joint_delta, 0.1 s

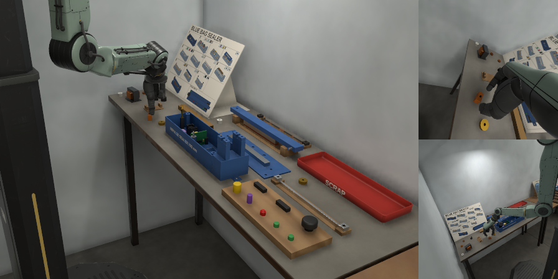R joints -24 -8 91 26 -54 -46, 408 244 50, 0 0 -100, 50 87 0, 23, tips 19 27 148, 20 85 150, 8 53 90, -14 48 80. Torso joints 836. Base. Camera -305 -1154 671, 51 74 -43, 83 -56 2

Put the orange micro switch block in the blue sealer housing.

R485499473498534509501t500501500i500500500m500500500r500500500
